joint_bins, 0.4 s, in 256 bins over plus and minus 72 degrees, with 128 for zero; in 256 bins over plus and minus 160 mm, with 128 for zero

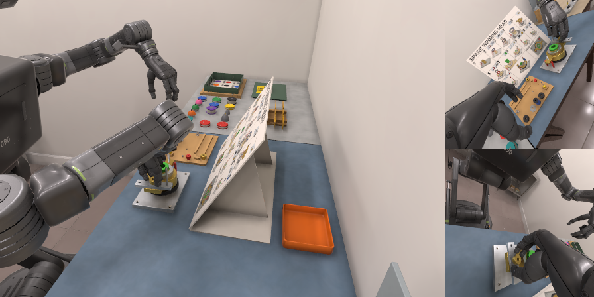R joints 97 35 -81 89 124 -84 -82, 465 -78 84, 9 11 -99, -68 73 2, 25, tips 15 27 124, 23 66 126, 6 67 126, -10 40 66, -21 39 59. L joints 92 76 -60 121 94 -75 11, 434 275 161, 0 0 -100, -81 58 0, 61, tips 15 -9 124, 24 -85 126, 6 -85 125, -10 -40 66, -21 -40 59. Torso joints 192. Base. Camera 619 -703 533, 2 87 -50, 100 -1 3

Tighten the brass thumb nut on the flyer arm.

132 137 124 142 121 149 164 66 128 128 128 128 128 128 128 128 128 128 128 128 128 128 128 128 128 128 128 128 128 128 162 128 128 128 128 128 128 128 128 128 128 128 128 128 128 128 128 128 128 128
